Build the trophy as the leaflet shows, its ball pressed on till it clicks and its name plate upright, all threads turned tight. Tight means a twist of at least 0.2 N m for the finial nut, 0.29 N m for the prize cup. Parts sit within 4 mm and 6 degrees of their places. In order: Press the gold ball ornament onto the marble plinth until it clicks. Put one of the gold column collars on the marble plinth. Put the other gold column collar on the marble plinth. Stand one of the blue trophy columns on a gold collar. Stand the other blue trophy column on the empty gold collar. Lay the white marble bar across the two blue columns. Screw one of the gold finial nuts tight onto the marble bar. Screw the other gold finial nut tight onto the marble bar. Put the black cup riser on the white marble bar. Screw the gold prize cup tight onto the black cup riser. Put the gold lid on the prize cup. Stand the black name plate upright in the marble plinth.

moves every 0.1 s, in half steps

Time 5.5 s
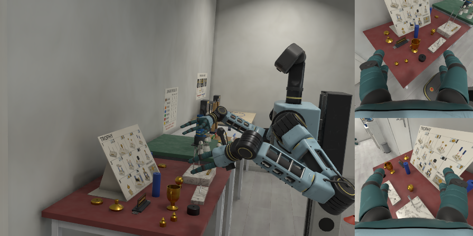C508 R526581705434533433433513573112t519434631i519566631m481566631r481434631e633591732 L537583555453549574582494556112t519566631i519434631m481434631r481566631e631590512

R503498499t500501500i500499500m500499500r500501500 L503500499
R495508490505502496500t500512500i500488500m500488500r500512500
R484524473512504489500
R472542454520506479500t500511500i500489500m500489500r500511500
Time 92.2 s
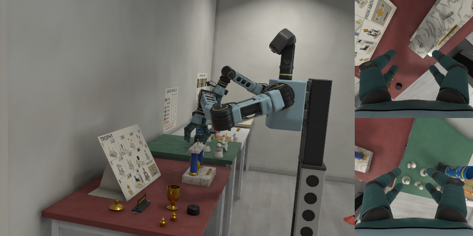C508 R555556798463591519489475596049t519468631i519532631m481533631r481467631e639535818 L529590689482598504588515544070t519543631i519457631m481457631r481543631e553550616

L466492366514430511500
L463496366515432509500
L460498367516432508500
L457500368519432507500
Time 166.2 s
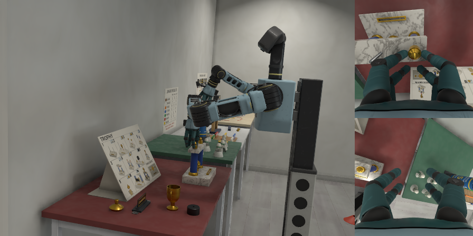C508 R539556781463591520489475596049t519468631i519532631m481533631r481467631e623536800 L526599701500600500470500405023t518521631i519481631m481485631r481514631e533549625

Lt500482493i500525489m500522489r500478488
Lt500473487i500537478m500533478r500467477
Lt500473486i500537477m500529480r500472480
L503498502500524500500t500474487i500536478m500524484r500476484
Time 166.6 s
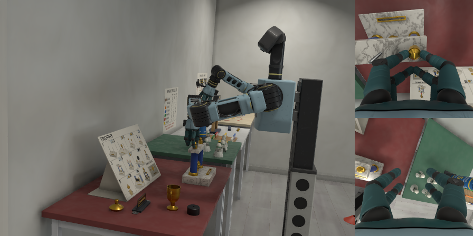C508 R538556781463591520489475596049t519468631i519532631m481533631r481467631e623536800 L526599701500600500469500405017t518517630i519484630m481495626r481505626e533549625

L508498510500570500500t500476488i500535479m500523485r500477485
L513498513500610500500t500476489i500534480m500522486r500478486
L518498513500632500500
L521498511500638500500t500477489
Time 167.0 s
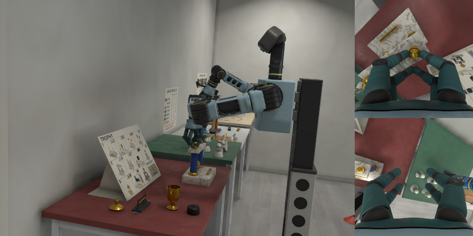C508 R538556781463591520489475596049t519468631i519532631m481533631r481467631e623536800 L528599703500600500419500441017t519518630i519484630m481495626r481505626e533547627

L522498507502640501500i500533481m500521487r500479487
L524498503502640501500
L523498498500640500500
L523498493500642500500
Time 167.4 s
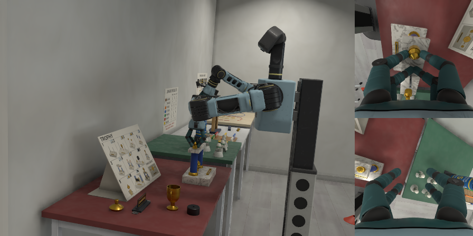C508 R539556781463591520489475596049t519468631i519532631m481533631r481467631e623536800 L531599704500600500402500521017t519517630i519484630m481494626r481505627e532544627

L521498489500642500500
L518498486500642500500t500478490i500532482r500480487
L513498482500640500500
L510500480500640500500
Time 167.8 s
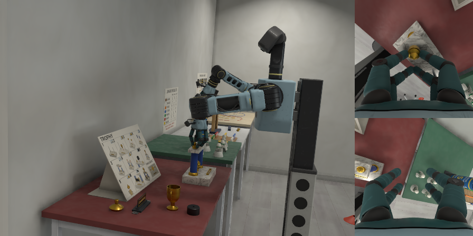C508 R539556781463591520489475596049t519468631i519532631m481533631r481467631e623536800 L535599701500600500451500587017t519517630i519483630m481494626r481505627e531542625

L507500478500640500500t500479491m500520488
L502498478502642501500
L498498477500642500500r500480488
L492498479500642500500t500480491r500481488
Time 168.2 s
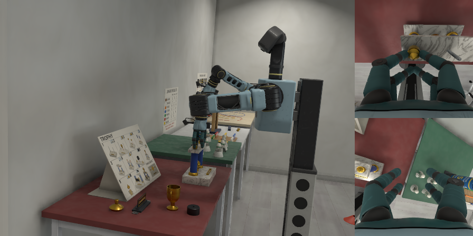C508 R538556781463591520489475596049t519468631i519532631m481533631r481467631e623536800 L535599697500600500533500594017t519517630i519483630m481494627r481505627e530539622

L488500481500642500500i500532482m500519488
L483500485500642500500
L481500488501640498500
L479500492501640498500t500481492i500532483m500519489r500482489
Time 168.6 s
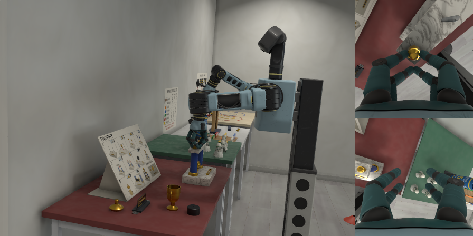C508 R539556780463591520489474596049t519468631i519532631m481533631r481467631e623536800 L532599695500600500592500538017t519517630i519483630m481494627r481505627e530537619

L478500498500640500500
L479500503502642501500
L480500506500642500500
L481500512500642500500
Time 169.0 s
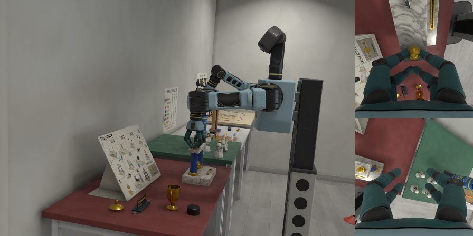C508 R538556780463591520489474596049t519468631i519532631m481533631r481467631e623536800 L528599695500600500590500456017t519517630i519483630m481494627r481505627e530535619

L483500516500642500500t500481492i500530484m500518490
L489500514500616500500
L496500510500570500500r500483490
Lm500517490
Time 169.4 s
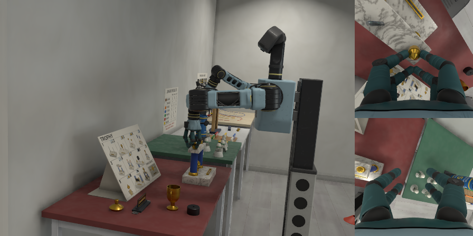C508 R538556781463591520489475596049t519468631i519532631m481533631r481467631e623536800 L526599697500600500548500412017t518517630i519484630m481494627r481505627e530534621

L502500501t500481492
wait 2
Lt500490497i500516494m500509496r500491496
Lt500499500i500499500m500501500r500501500
Lt500502500i500498500m500498500r500502500
L503500499t500504500i500496500m500496500r500504500
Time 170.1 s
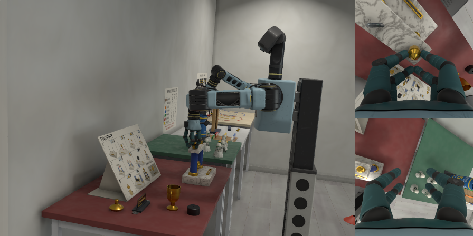C508 R538556781463591520489475596049t519468631i519532631m481533631r481467631e623536800 L526599697500600500546500411021t518519631i519482631m481493628r481507628e530534621

Lt500506500i500493500m500489501r500511501
Lt500507500m500487502r500513502
Lt500504500i500496500m500487503r500513503
Lt501500500m500491502r500509502
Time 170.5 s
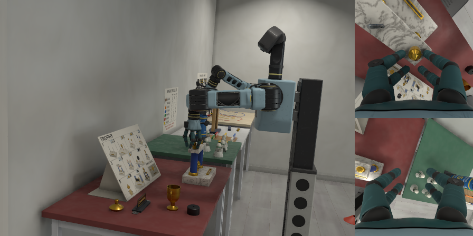C508 R539556781463591520489475596049t519468631i519532631m481533631r481467631e623536800 L526599697500600500547500412034t518526631i519476631m481482629r481518629e530534621

L504498493500476500500t500498501r500506502
L509496489500430500500t500498500m500497501
L514494485500390500500m500498501
L518496486500368500500
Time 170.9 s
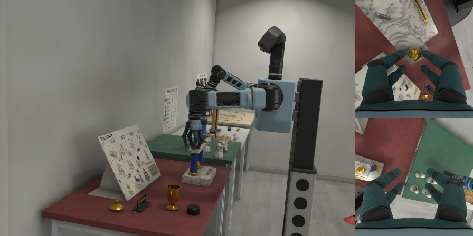C508 R538556781463591520489475596049t519468631i519532631m481533631r481467631e623536800 L527599696500600500573500432032t519524631i519476631m481476631r481524631e530535620

L520498487500360500500r500501500
L522498490500358500500
L524498496500358500500
L525498501500360500500
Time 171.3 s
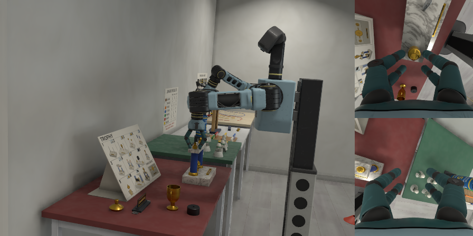C508 R538556781463591520489475596049t519468631i519532631m481533631r481467631e623536800 L531598695500600500600500509032t519524631i519476631m481476631r481524631e530536619

L522500507500360500500
L520500510500358500500
L518500513502358501500
L514498516502358501500
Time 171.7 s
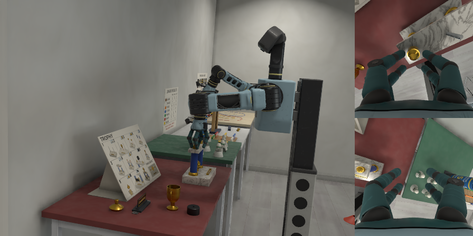C508 R539556781463591520489475596049t519468631i519532631m481533631r481467631e623536800 L534598697500600500559500580032t519524631i519476631m481476631r481525631e530538620

L510498518500360500500
L505498519500360500500
L499500521500358500500
L495500520500358500500
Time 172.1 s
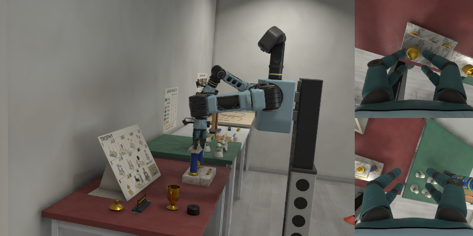C508 R539556781463591520489475596049t519468631i519532631m481533631r481467631e623536800 L535598700500600500479500598032t519524631i519476631m481476631r481525631e531540624

L491500518500358500500
L489498514500360500500
L485498509500360500500
L481500507500360500500
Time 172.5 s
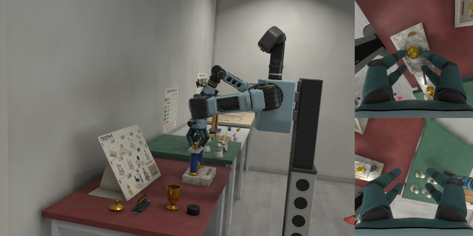C508 R539556781463591520489475596049t519468631i519532631m481533631r481467631e623536800 L533598703501600500413501549032t519524631i519476631m481476631r481525631e532543627

L479500503502358501500
L478500498499358502500
L479500492499358502500
L481500488500360500500
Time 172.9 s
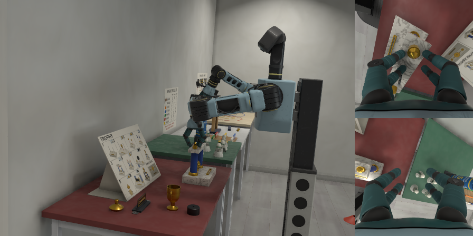C508 R538556781463591520489475596049t519468631i519532631m481533631r481467631e623536800 L529598704500600500406500467032t519524631i519476631m481476631r481525631e532545627

L484502483502360501500
L487502480502360501500
L492502483500384500500
L496500488500428500500
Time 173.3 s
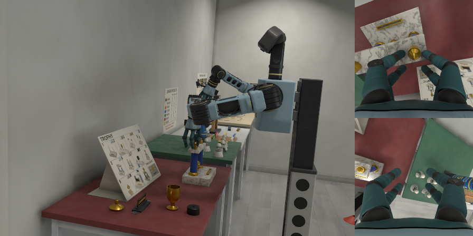C508 R538556781463591520489475596049t519468631i519532631m481533631r481467631e623536800 L526599701500600500459500409032t519524631i519476631m481476631r481525631e533548625

hold
hold
hold
hold
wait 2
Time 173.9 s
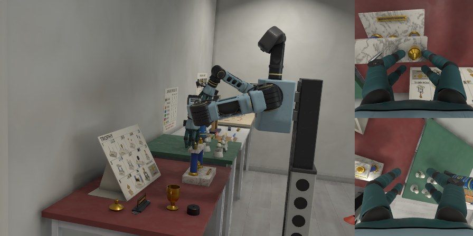C508 R539556781463591520489475596049t519468631i519532631m481533631r481467631e623536800 L526599701500600500472500404032t519524631i519476631m481476631r481525631e533548624

hold
L500500496
hold
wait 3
Lt500490500i500510500m500505500r500489500
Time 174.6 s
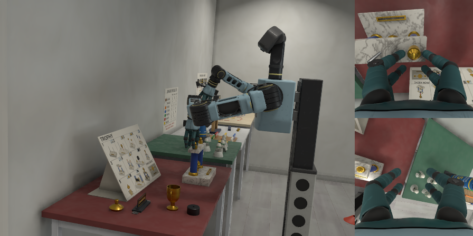C508 R539556781463591520489475596049t519468631i519532631m481533631r481467631e623536800 L526599700500600500472500404032t519524631i519476631m481476631r481524631e533548624

hold
Lt500495500m500505500r500495500
Lt500501500i500499500m500505500r500496500
Lm500505500
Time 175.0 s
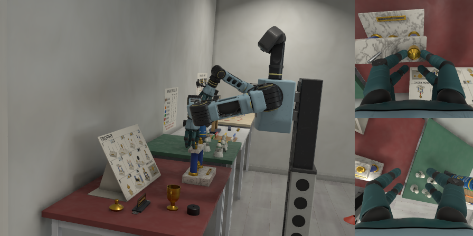C508 R539556781463591520489475596049t519468631i519532631m481533631r481467631e623536800 L526599700500600500472500404022t519519631i519481631m481482631r481516631e533548624

Lt500498500i500502500m500501500r500499500
Lt500488496i500518494m500514494r500485494
Lt500478491i500531485m500527486r500472485
L503498502500526500500t500475487i500535479m500531481r500469480
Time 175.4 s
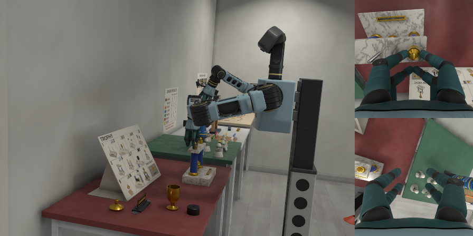C508 R538556781463591520489475596049t519468631i519532631m481533631r481467631e623536800 L526599700500600500471500404018t519517631i519483631m481493627r481504627e533548624

L508498510500570500500t500479490i500531483m500519489r500481488
L513498513500610500500t500480491i500530485m500517491r500484491
L518498513500632500500t500481492i500528486m500515492r500486492
L521498511500640500500t500482493i500527487m500514493
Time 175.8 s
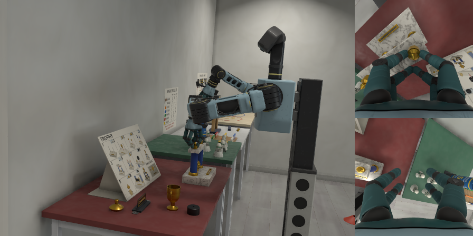C508 R538556781463591520489475596049t519468631i519532631m481533631r481467631e623536800 L527599703500600500420500440017t519517631i519483631m481493627r481504627e532546626

L524498508500640500500i500526488m500513493r500487493
L524498503500640500500t500483493r500488493
L525498497500640500500i500525489m500512494r500488494
L524498491500642500500t500484493i500524489r500489494
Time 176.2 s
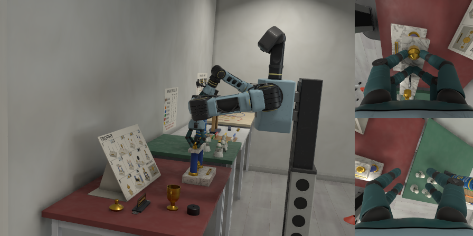C508 R539556781463591520489475596049t519468631i519532631m481533631r481467631e623536800 L531599704500600500402500520018t519517631i519483631m481493627r481504627e532544627

L522498488500642500500t500484494m500511495
L519498484500640500500i500523490r500490495
L515498479500640500500t500485494m500510495
L511498479500640500500
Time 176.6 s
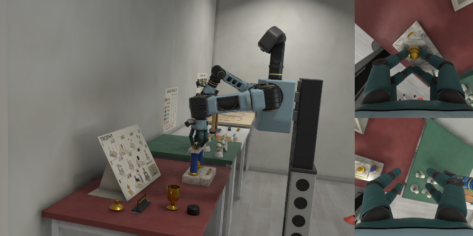C508 R539556781463591520489475596049t519468631i519532631m481533631r481467631e623536800 L534599701500600500450500587018t519517631i519483631m481493627r481504627e531541625

L508498476500640500500i500522490
L501498475500642500500r500491495
L497498475500642500500t500486495m500509496
L493498477500642500500i500522491
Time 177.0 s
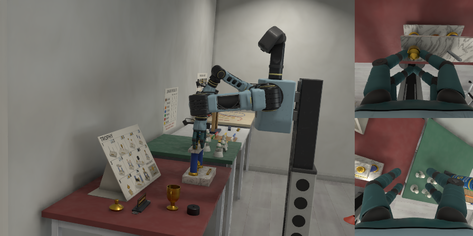C508 R539556781463591520489475596049t519468631i519532631m481533631r481467631e623536800 L535599698500600500532500595018t519517631i519483631m481493627r481504627e530539622

L489498479500640500500
L484498483500640500500
L481498486500640500500
L479500492500640500500
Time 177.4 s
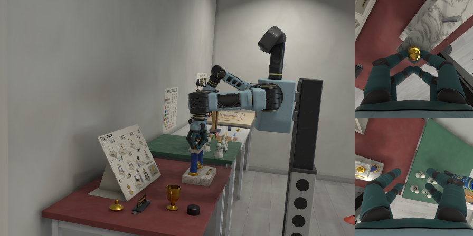C508 R538556781463591520489475596049t519468631i519532631m481533631r481467631e623536800 L532599695500600500592500539018t519517631i519483631m481493628r481504627e530537619

L477500495500642500500t500487495i500521491m500508496r500492496
L478500501500642500500
L478498505500642500500
L482498510500640500500
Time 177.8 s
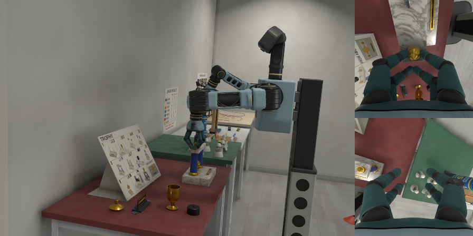C508 R538556781463591520489475596049t519468631i519532631m481533631r481467631e623536800 L528599695500600499590500457018t519517631i519483631m481493628r481504627e530535619

L484500514502640501500
L490500513502616501500
L495498508500570500500
L500498504500530500500
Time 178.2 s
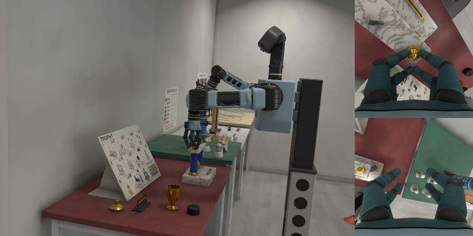C508 R538556781463591520489475596049t519468631i519532631m481533631r481467631e623536800 L526599697500600500549500413018t519517631i519483631m481493628r481504627e530534621

hold
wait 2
Lt500493498i500511496m500504498r500496498
Lt500501500i500501500m500499500r500499500
Lt500502500i500498500m500498500r500502500
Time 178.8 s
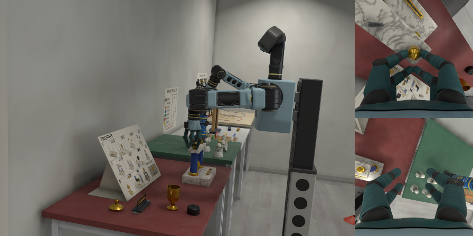C508 R538556781463591520489475596049t519468631i519532631m481533631r481467631e623536800 L526599697500600500547500412021t519519631i519482631m481492628r481505628e530534621

Lt500504500i500496500m500496500r500504500
Lt500507499i500492499m500490501r500513501
Lt500507500i500493500m500488503r500515503
L500500496t500503500i500496500m500489503r500514503
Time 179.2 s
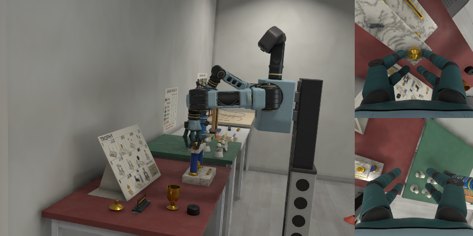C508 R539556781463591520489475596049t519468631i519532631m481533631r481467631e623536800 L526599697500600500548500412034t519526631i519475631m481482630r481517629e530534621

Li500499500m500492502r500509502
L504498493500474500500r500506501
L509496489500430500500t500499500
L514494485500390500500m500498500
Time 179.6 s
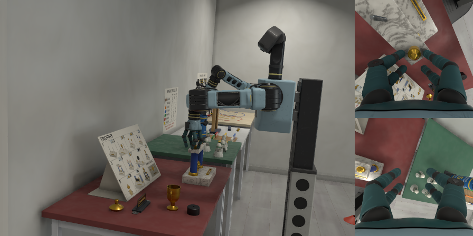C508 R538556781463591520489475596049t519468631i519532631m481533631r481467631e623536800 L527599696500600500567500426034t519525631i519475631m481477631r481524631e530534620

L518496486500368500500
L522498488500360500500
L524500491500358500500
L524498496500358500500
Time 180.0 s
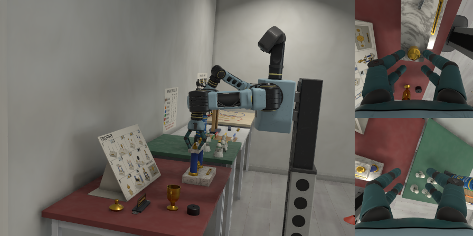C508 R539556781463591520489475596049t519468631i519532631m481533631r481467631e623536800 L530599695500600500600500499033t519525631i519475631m481476631r481524631e530535618

L522498502500358500500
L522498507500358500500
L520500510500358500500
L518500513502358501500
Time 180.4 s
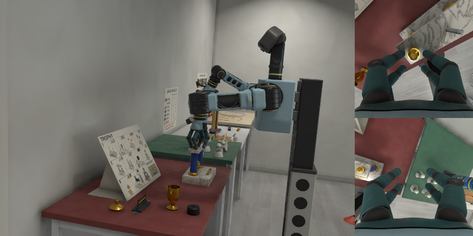C508 R539556781463591520489475596049t519468631i519532631m481533631r481467631e623536800 L534599696500600500566500575033t519525631i519475631m481476631r481524631e530537620

L513500517502358501500
L509500520500358500500
L505500519500360500500
L499498521500360500500
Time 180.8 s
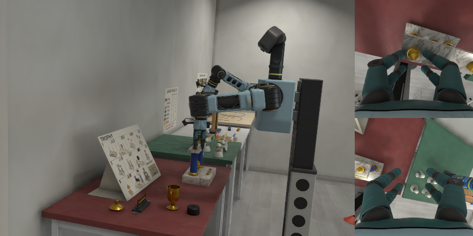C508 R539556781463591520489475596049t519468631i519532631m481533631r481467631e623536800 L535599700500600500488500599033t519525631i519475631m481476631r481524631e531540623

L496498518500358500500
L491498515500358500500
L487500513500358500500
L484498511500358500500
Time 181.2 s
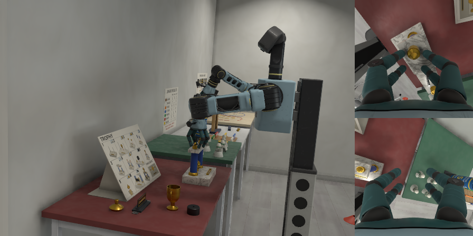C508 R539556781463591520489475596049t519468631i519532631m481533631r481467631e623536800 L533599703501600500417501556033t519525631i519475631m481476631r481524631e531542626

L481500507500358500500
L480498502502360501500
L479498496501360503500
L479500492499358502500
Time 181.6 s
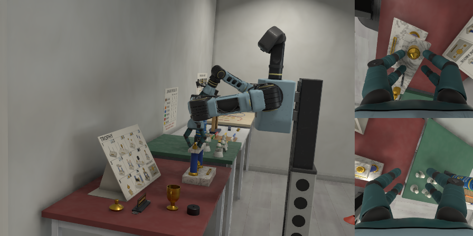C508 R538556781463591520489475596049t519468631i519532631m481533631r481467631e623536800 L529599704500600500403500475033t519525631i519475631m481476631r481524631e532544627

L481502488500358500500
L483502485500358500500
L487502480500358500500
L493502481500384500500
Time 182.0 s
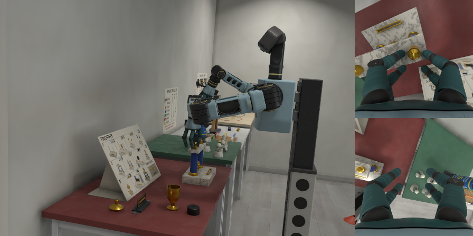C508 R538556781463591520489475596049t519468631i519532631m481533631r481467631e623536800 L526599701500600500455500411033t519525631i519475631m481476631r481524631e532547625

L496502488500430500500
hold
L502500497500492500500
hold
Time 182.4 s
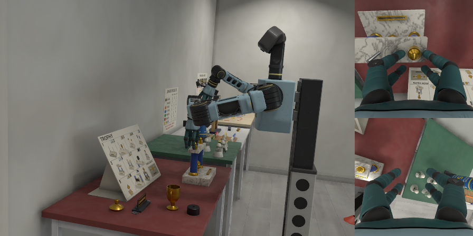C508 R539556781463591520489475596049t519468631i519532631m481533631r481467631e623536800 L526599700500600500475500403033t519525631i519475631m481476631r481524631e533548624

L502498497
hold
Lt500489500i500511500m500510500r500490500
Lt500493499i500510498m500510498r500491498
Lt500496500i500504500m500503500r500497500
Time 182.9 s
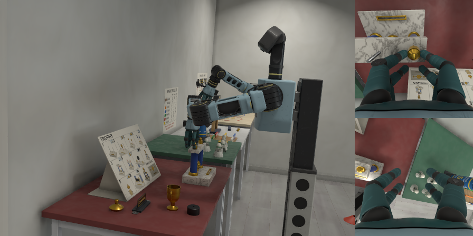C508 R538556781463591520489475596049t519468631i519532631m481533631r481467631e623536800 L526599700500600500475500403021t519519631i519481631m481483630r481517630e533548624

Lm500504500r500496500
Lr500498501
hold
Lt500493498i500510497m500508497r500492497
Lt500482493i500525489m500522489r500478489
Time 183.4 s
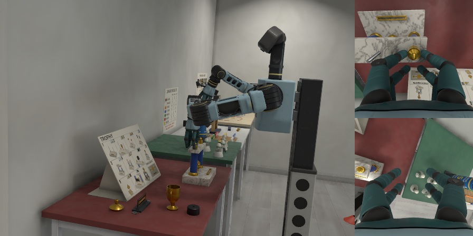C508 R539556781463591520489475596049t519468631i519532631m481533631r481467631e623536800 L526599700500600500474500403021t519519631i519481631m481486630r481514630e533548624

Lt500474487i500537478m500533479r500467479
Li500535479m500526483r500474483
L503498502502526501500t500477489i500534481m500521487r500479487
L506498509502570501500t500478490i500533482m500519488r500480488
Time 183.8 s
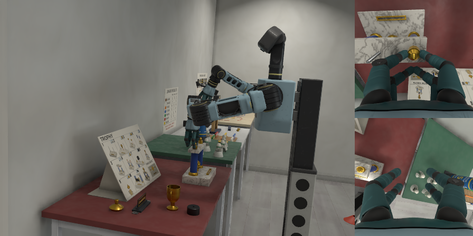C508 R538556781463591520489475596049t519468631i519532631m481533631r481467631e623536800 L526599700500600500471500404017t519517630i519483630m481495626r481505626e533548624

L512498515500610500500t500479491i500532483m500519489r500481489
L517498515500632500500i500531484m500518490
L519498512500640500500t499480491r500482490
L524498508500642500500i500530485m500517490r500483490
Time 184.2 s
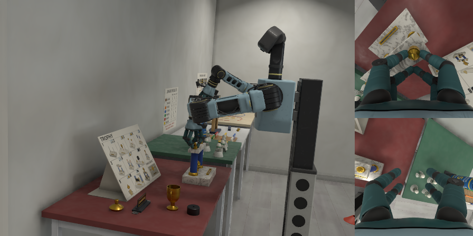C508 R538556781463591520489475596049t519468631i519532631m481533631r481467631e623536800 L528599703500600500416500446017t519517630i519483630m481495627r481505627e532545626

L524498503500640500500t500481492i500529486m500517491r500484491
L524498499500640500500t500481492m500516491
L523498493500640500500i500528486
L522498490500642500500m500515491r500485491
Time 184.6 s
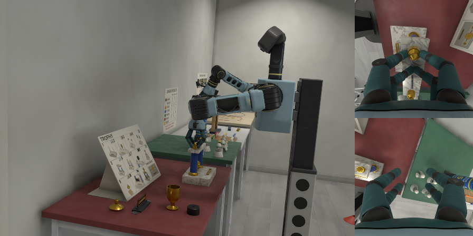C508 R538556781463591520489475596049t519468631i519532631m481533631r481467631e623536800 L532600704500600500404500528018t519517630i519483631m481495627r481505627e532543627

L519498484500640500500t500482493
L516498482500640500500i500527487m500515492r500485492
L513498480500640500500
L508498476500642500500
